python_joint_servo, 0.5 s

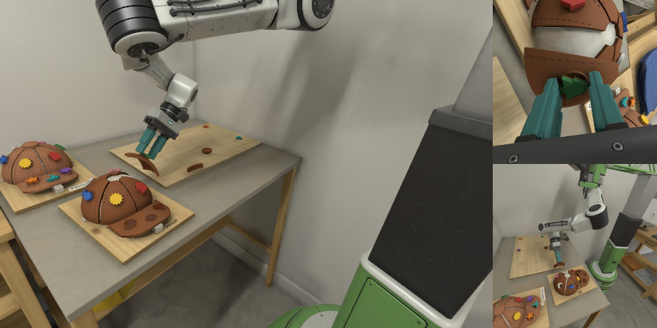R joints -87 81 121 115 -43 -104 -50, 551 323 975, -23 66 -72, -12 71 69, 32. Torso joints 580. Base. Camera -128 496 1304, 69 -56 -47, -59 -80 8
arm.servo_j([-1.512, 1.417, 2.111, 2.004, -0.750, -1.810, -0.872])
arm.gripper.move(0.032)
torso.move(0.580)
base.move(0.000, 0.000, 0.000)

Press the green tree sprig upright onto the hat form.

arm.servo_j([-1.586, 1.428, 2.144, 2.031, -0.673, -1.825, -0.962])
arm.gripper.move(0.000)
